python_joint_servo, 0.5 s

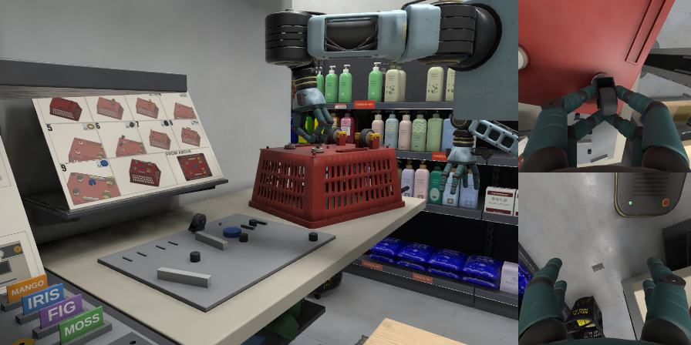R joints -12 14 7 126 17 -114 -87, 334 -302 46, 0 0 -100, 0 100 0, 112, tips 19 -66 131, 19 66 131, -19 66 131, -19 -66 131. L joints 90 54 -89 102 -80 94 -108, 444 218 219, -17 -8 -98, -90 -39 19, 19, tips 19 18 129, 19 -17 130, -19 -5 125, -19 5 125. Torso joints 743. Base. Camera -363 887 303, 84 -51 -17, -52 -85 0
right.servo_j([-0.204, 0.250, 0.127, 2.193, 0.296, -1.998, -1.522])
right.gripper.move(0.112)
right.move_thumb(0.019, -0.066, 0.131)
right.move_index(0.019, 0.066, 0.131)
right.move_middle(-0.019, 0.066, 0.131)
right.move_ring(-0.019, -0.066, 0.131)
left.servo_j([1.567, 0.947, -1.549, 1.779, -1.391, 1.642, -1.887])
left.gripper.move(0.019)
left.move_thumb(0.019, 0.018, 0.129)
left.move_index(0.019, -0.017, 0.130)
left.move_middle(-0.019, -0.005, 0.125)
left.move_ring(-0.019, 0.005, 0.125)
torso.move(0.743)
base.move(0.000, 0.000, 0.000)

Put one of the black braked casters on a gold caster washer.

right.servo_j([-0.203, 0.250, 0.126, 2.191, 0.296, -1.998, -1.522])
left.servo_j([1.562, 0.821, -1.545, 1.688, -1.485, 1.751, -2.690])
left.gripper.move(0.004)
left.move_thumb(0.019, -0.008, 0.117)
left.move_index(0.019, 0.023, 0.102)
left.move_middle(-0.019, 0.020, 0.108)
left.move_ring(-0.019, -0.020, 0.108)
